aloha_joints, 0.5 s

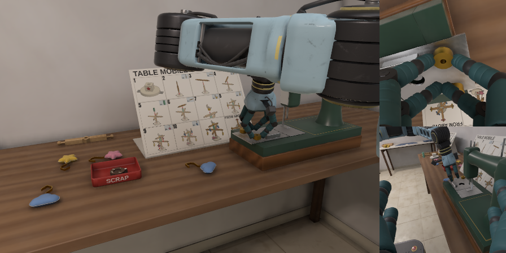R joints -7 44 38 102 -45 99 -148, 368 -337 265, 19 98 -7, 98 -20 -9, 112, tips 19 -66 131, 19 66 131, -19 66 131, -19 -66 131. L joints 95 34 -101 103 79 -73 -33, 504 83 97, 25 -6 -97, 24 97 0, 16, tips 19 17 130, 19 -16 131, -19 -6 128, -19 5 127. Torso joints 615. Camera -162 516 370, 90 -31 -31, -33 -94 -2
[1.652, 0.597, -1.761, 1.804, 1.383, -1.270, -0.570, 0.15, 0.019, 0.017, 0.130, 0.019, -0.016, 0.131, -0.019, -0.006, 0.128, -0.019, 0.005, 0.127, -0.126, 0.773, 0.669, 1.772, -0.785, 1.734, -2.576, 1.00, 0.019, -0.066, 0.131, 0.019, 0.066, 0.131, -0.019, 0.066, 0.131, -0.019, -0.066, 0.131, 0.615]

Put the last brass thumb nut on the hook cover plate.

[1.573, 0.635, -1.671, 1.673, 1.691, -1.240, -2.103, 0.02, 0.018, 0.004, 0.126, 0.019, 0.004, 0.122, -0.019, 0.001, 0.124, -0.019, -0.002, 0.123, -0.125, 0.774, 0.668, 1.772, -0.785, 1.734, -2.575, 1.00, 0.019, -0.066, 0.131, 0.019, 0.066, 0.131, -0.019, 0.066, 0.131, -0.019, -0.066, 0.131, 0.614]
